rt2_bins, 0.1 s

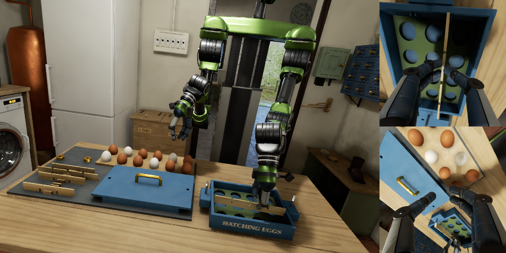R 467 -304 180, 11 -8 -99, -82 56 -14, 25, tips 0 -22 145, 12 20 146, -12 20 146. L 673 13 68, -11 4 -99, 99 1 -11, 0, tips 0 8 145, 12 -7 146, -12 -7 146. Base. Camera 1276 -207 501, -95 -6 -32, -10 99 12

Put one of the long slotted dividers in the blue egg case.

0 128 128 128 128 128 128 204 128 128 128 128 128 128 128 128 128 128 128 128 128 128 128 255 128 128 128 128 128 128 128 128 128 128 128 128
